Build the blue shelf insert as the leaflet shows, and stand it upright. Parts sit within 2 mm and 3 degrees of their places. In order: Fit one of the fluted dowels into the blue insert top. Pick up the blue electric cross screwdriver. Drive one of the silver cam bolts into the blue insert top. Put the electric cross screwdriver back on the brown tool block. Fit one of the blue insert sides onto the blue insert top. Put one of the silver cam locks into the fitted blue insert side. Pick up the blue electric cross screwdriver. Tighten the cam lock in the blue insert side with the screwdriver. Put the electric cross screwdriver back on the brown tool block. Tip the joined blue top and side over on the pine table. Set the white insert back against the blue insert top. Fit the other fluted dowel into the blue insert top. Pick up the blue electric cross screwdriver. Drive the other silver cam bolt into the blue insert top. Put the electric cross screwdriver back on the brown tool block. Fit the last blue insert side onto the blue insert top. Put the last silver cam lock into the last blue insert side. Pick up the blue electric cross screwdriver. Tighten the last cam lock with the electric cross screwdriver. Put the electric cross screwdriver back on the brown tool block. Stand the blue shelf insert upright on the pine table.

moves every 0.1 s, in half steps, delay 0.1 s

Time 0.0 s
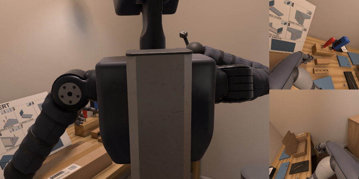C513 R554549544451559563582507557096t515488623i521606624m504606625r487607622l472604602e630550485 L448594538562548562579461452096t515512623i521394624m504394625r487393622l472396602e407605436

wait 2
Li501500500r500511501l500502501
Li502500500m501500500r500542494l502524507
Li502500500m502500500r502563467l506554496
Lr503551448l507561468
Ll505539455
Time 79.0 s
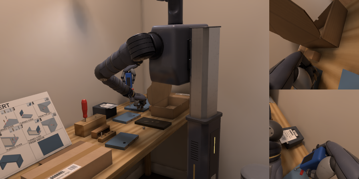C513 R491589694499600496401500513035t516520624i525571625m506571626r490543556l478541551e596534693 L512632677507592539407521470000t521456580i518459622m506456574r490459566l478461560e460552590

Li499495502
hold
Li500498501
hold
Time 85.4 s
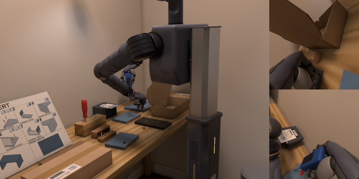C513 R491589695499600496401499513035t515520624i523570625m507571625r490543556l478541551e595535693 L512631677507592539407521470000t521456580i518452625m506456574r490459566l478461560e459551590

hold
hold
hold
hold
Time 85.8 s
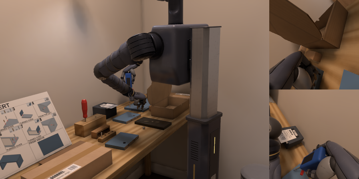C513 R491589695499600496401499513035t515520624i523570625m507571625r490543556l478541551e595535693 L512631677507592539407521470000t521456580i518452625m506456574r490459566l478461560e459551590

hold
hold
hold
hold
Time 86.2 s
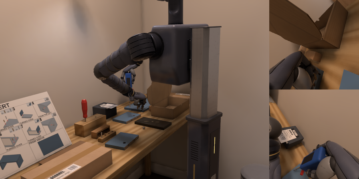C513 R491589695499600496401499513035t515520624i523570625m507571625r490543556l478541551e595535693 L512631677507592539407521470000t521456580i518452625m506456574r490459566l478461560e459551590

hold
L499504503
R501514502 L498508504
L498510504
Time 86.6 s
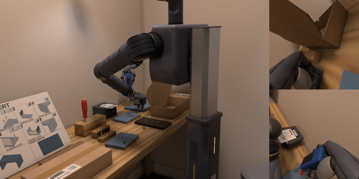C513 R491589695499600496401499513035t515520624i523570625m507571625r490543556l478541551e595535693 L512631677507592539407521470000t521456580i518452625m506456574r490459566l478461560e459552590

R502516499 L498510504
R502518499 L500508504
R503520501 L498508504
L498510504
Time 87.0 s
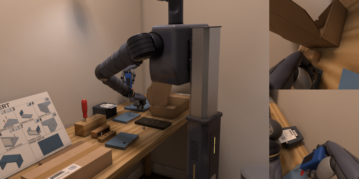C513 R491590695498600496401499513035t515520624i523570625m507571625r490543556l478541551e595535693 L512632677508592539407521470000t521456580i518453624m506456574r490459566l478461560e460553590

hold
Li499498501
R502522503
hold
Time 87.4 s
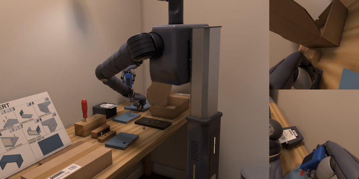C513 R491590695498600496401499513035t515520624i523570625m507571625r490543556l478541551e595535693 L511632678508592540407521470000t521456580i518454624m506456574r490459566l478461560e461553590

Li499497501
hold
hold
Li499497501
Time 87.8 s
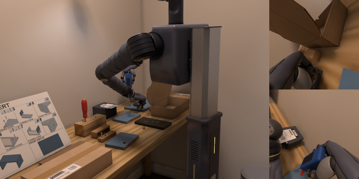C513 R491590695498600496401499513035t515520624i523570625m507571625r490543556l478541551e595535693 L511632678507592540407521469000t521456580i517453624m506456574r490459566l478461560e461553590

Li499497501
hold
Li499497501
hold
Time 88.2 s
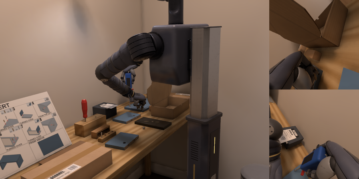C513 R491590695498600497401499513035t515520624i523570625m507571625r490543556l478541551e595535693 L511632678507591540407521470000t521456580i517452624m506456574r490459566l478461560e461553590

hold
hold
hold
hold
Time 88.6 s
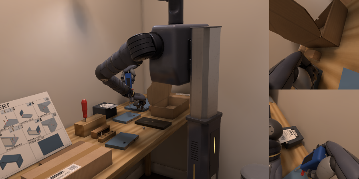C513 R491590695498600497401499513035t514520624i523570625m507571625r490543556l478541551e595535693 L511632678507591540407521469000t521456580i517452625m506456574r490459566l478461560e461553590

Rt509542484i498480494m498479492
hold
hold
hold
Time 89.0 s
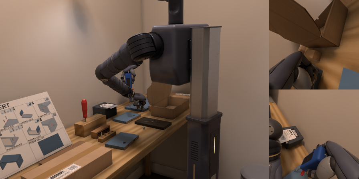C513 R491590695498600497401499513035t515520624i523570625m505571625r490543556l478541551e595535693 L511632678507591540407521469000t521456580i517452625m506456574r490459566l478461560e461553590

hold
hold
hold
Li499499500
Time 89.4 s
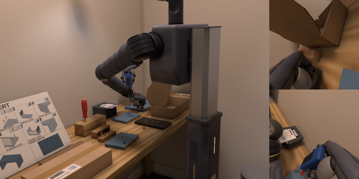C513 R491590695498600497401499513035t516520624i523570625m505570625r490543556l478541551e595535693 L511632678507591540407521469000t521456580i517452625m506456574r490459566l478461560e461553590

hold
hold
Li499497501
hold
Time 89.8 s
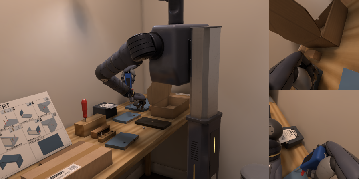C513 R491590695498600497401499513035t516520624i523571625m505570625r490543556l478541551e595535693 L511632678507591540407521469000t521456580i517452624m506456574r490459566l478461560e461553590

hold
Rt506542484m500481492 Li499500500
hold
hold
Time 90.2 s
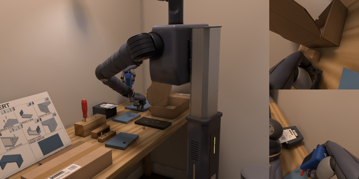C513 R491590695498600497401499513035t516520624i523570625m505570625r490543556l478541551e595535693 L511632678507591540407521469000t521456580i517451625m506456574r490459566l478461560e461553590

Li500499500
Li500499500
hold
Li499497501
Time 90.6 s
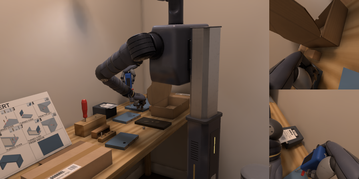C513 R491590695498600497401499513035t515520624i523570625m505571625r490543556l478541551e595535693 L511632678507591540407521469000t521456580i517453624m506456574r490459566l478461560e461554590

Li499497501
L500508500
hold
hold
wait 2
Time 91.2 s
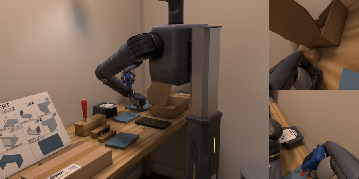C513 R491590695498600497401499513035t515520624i523570625m505571625r490543556l478541551e595535693 L511632678507591540407521469000t521456580i517453624m506456574r490459566l478461560e461553590

Li499497501
hold
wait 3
L500502500
L501496502
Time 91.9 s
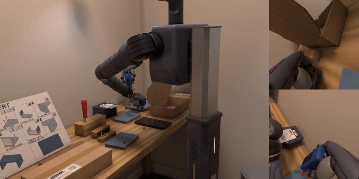C513 R491590695499600497401499513035t515520624i523570625m505571625r490543556l478541551e595535693 L511632678507591540407521469000t521456580i517452625m506456574r490459566l478461560e461553590

L502494511e505502504
L503498517i500501500e514510504
L503506517i500502499e518516503
L503512512e517518502
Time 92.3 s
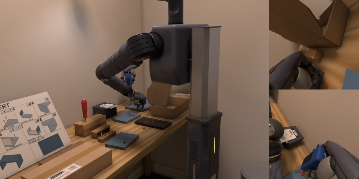C513 R491590695499600497401499513035t514520624i523570625m505571625r490543556l478541551e595535693 L512631679507592539407521470000t521456580i517450625m506456574r490459566l478461560e462554591

L500512507e512514500
L498508504i500498501e506510499
R501520502
Li500498501
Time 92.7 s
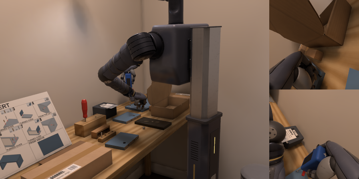C513 R491590695499600497401499512035t514520624i523570625m505571625r490543556l478541551e595535692 L512632681508592539407521470000t521456580i517453624m506456574r490459566l478461560e464556591

Li500499500
hold
hold
Li499497501
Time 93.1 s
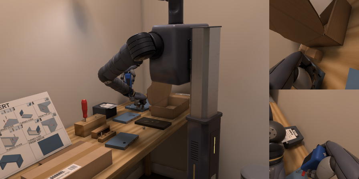C513 R491590695499600497401499513035t514520624i523570625m505571625r490543556l478541551e595535692 L512632681507592540407521469000t521456580i518453624m506456574r490459566l478461560e464557591

Li499496502
hold
R504522502 Li500498501
hold
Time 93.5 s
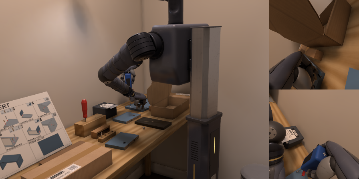C513 R491590695499600497401499513035t514520624i523570625m505571625r490543556l478541551e595535692 L512632680507592540407521470000t521456580i517452625m506456574r490459566l478461560e464557591

R504524502 Li500499500
hold
Rt505541484
Li499497501
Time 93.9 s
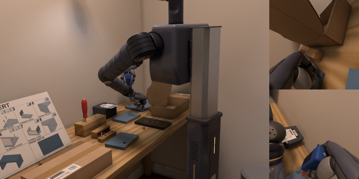C513 R491590695498600497401499513035t514520624i523570625m505571625r490543556l478541551e595535692 L512632681507592540407521470000t521456580i517452624m506456574r490459566l478461560e464557591

R502526503 Li499496501
Li499497501
hold
Li499496501
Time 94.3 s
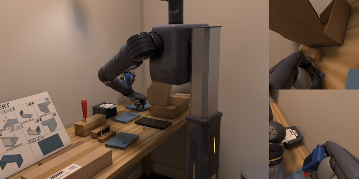C513 R491590695498600497401499512035t508521623i523569625m506572625r490543556l478541551e595535692 L512632680507592540407521469000t521456580i517451625m506456574r490459566l478461560e464557591

Li499498500
hold
Li501504499
Li501505498
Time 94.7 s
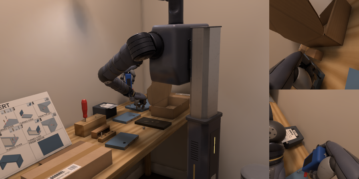C513 R491590695498600497401499512035t507521623i523569625m506572625r490543556l478541551e595535692 L512632681507592540407521469000t521456580i517450624m506456574r490459566l478461560e464557591

R505524504 Li500501500
Li501506498
Li501507498
Li501505498
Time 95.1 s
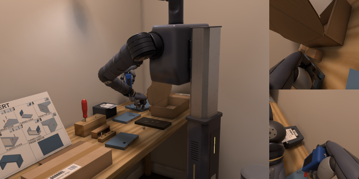C513 R491590695498600497401499512035t507521623i523569625m506573625r490543556l478541551e595535692 L513632681508592540407521470000t521456580i517452624m506456574r490459566l478461560e464557591

R503518505 Li501507497
R503512505 Li501507497
R502506503 Li501508497
R502500503
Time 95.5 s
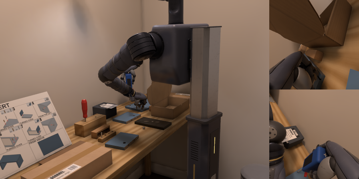C513 R491590695498600496401499512035t507521623i523569625m506573625r490543556l478541551e595535692 L513632681508592540407521470000t521456580i518456623m506456574r490459566l478461560e464557591

Li501505498
R501500502 Li501503498
Li500502498
Li500503498
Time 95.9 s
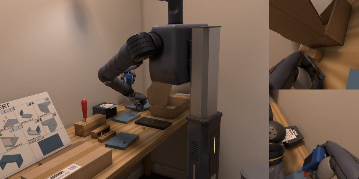C513 R491590695499600496401499513035t508521623i523570625m506573625r490543556l478541551e595535692 L513632681508592539407521470000t521456580i518457623m506456574r490459566l478461560e464557591

Li500501499
hold
R501500502 Li500502499
R500500504496500500500 Li500501500
R501500509494500501500t509541484 Li500502500
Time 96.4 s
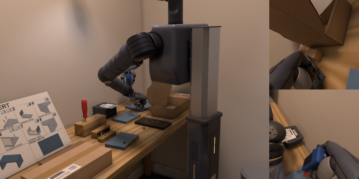C513 R491590695498600496401499513035t509521624i523570625m506572625r490543556l478541551e595535692 L513632681508592539407521470000t521456580i518458622m506456574r490459566l478461560e464557591

R502500511492502502500 Li501503499
R503500512492502502500
R502500511491500501500
R502502511493500500500
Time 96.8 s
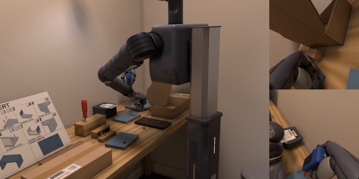C513 R492590697496600491401498513035t508521623i523570625m506572625r490543556l478541551e596535692 L512632681508592539407521470000t521456580i519459622m506456574r490459566l478461560e464556591

R501502506494500501500
R500502504 Li500504498
Li500503499
Rt509540485 Li500504498
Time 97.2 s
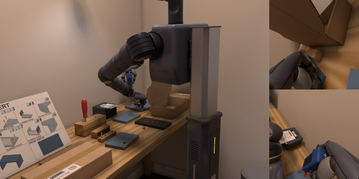C513 R492590699495599487401497513035t508521623i523570625m506573625r490543556l478541551e597536692 L513632681508592539407521470000t521456580i519459621m506456574r490459566l478461560e464556591

hold
hold
Li500501500
R500504500 Li499500500
R500510500 Li499500500
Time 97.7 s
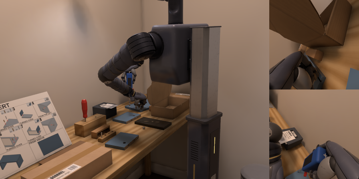C513 R492590699495599487401497513035t508521623i523570625m506573625r490543556l478541551e596536692 L513632681508592539407521470000t521456580i519461621m506456574r490459566l478461560e464556591

R501518502 Li499497501
R501524502 Li499497500
R503528501 Li499496501
R503532501
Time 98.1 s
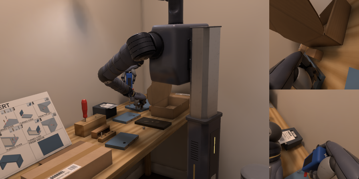C513 R492590699495599488401496513035t506521623i523569625m506573625r490543556l478541551e596536692 L512632681507592539407521469000t521457581i518458622m506456574r490459566l478461560e464557591

R502534503498502497500t512541485i498481494m499478492 Li498496501
R502534503 Li498495501
R504536502 Li498495501
Li498495501
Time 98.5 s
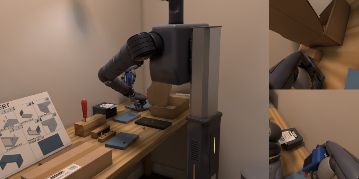C513 R491591698495599487401496512034t506521623i524568625m506573625r490544556l478541551e596537692 L512632680507592540407521470000t521457581i518456623m506456574r490459566l478461560e464557591

Li498494501
hold
R505530504e504500500 Li498494502
R504522507 Li498496501
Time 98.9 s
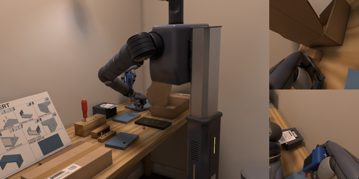C513 R491591698495599487401496512034t504521623i525568625m507573625r490544556l478541551e596537692 L512632680507592540407521470000t521456580i518455623m506456574r490459566l478461560e464557591

R504512507 Li498496501
R503506505 Li498495501
R503502505
Li498494502
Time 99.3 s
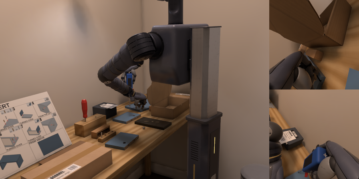C513 R492591698496599487401497512034t505521623i524568625m507573625r490543556l478541551e596536692 L512632681508592539407521470000t521456580i517453624m506456574r490459566l478461560e464557591

Li497492502
Li498493502
Li498495501
Li499501500
